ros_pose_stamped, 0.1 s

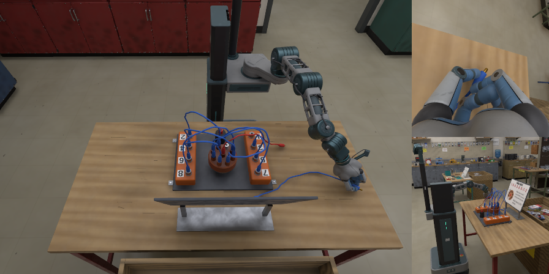R 430 -712 44, 57 -33 -75, -54 -84 -5, 10, tips 0 -13 159, -15 0 130, 0 16 157, 23 0 97. Base. Camera -242 -1184 990, 1 62 -78, 100 -1 0
pose: {position: {x: 0.4300, y: -0.7118, z: 0.0441}, orientation: {x: 0.894, y: -0.274, z: 0.345, w: 0.079}}
gripper: {position: 0.0097}
thumb: {thumb_x: 0.0000, thumb_y: -0.0126, thumb_z: 0.1586}
index: {index_x: -0.0147, index_y: 0.0000, index_z: 0.1303}
middle: {middle_x: 0.0000, middle_y: 0.0160, middle_z: 0.1569}
ring: {ring_x: 0.0225, ring_y: 0.0000, ring_z: 0.0970}
base: {forward: 0.0000, left: 0.0000, turn_left: 0.000}

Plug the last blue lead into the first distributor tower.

pose: {position: {x: 0.4406, y: -0.7105, z: 0.0896}, orientation: {x: 0.905, y: -0.186, z: 0.363, w: 0.118}}
gripper: {position: 0.0000}
thumb: {thumb_x: 0.0000, thumb_y: 0.0010, thumb_z: 0.1519}
index: {index_x: -0.0172, index_y: 0.0000, index_z: 0.1271}
middle: {middle_x: 0.0000, middle_y: -0.0009, middle_z: 0.1476}
ring: {ring_x: 0.0235, ring_y: 0.0000, ring_z: 0.0994}
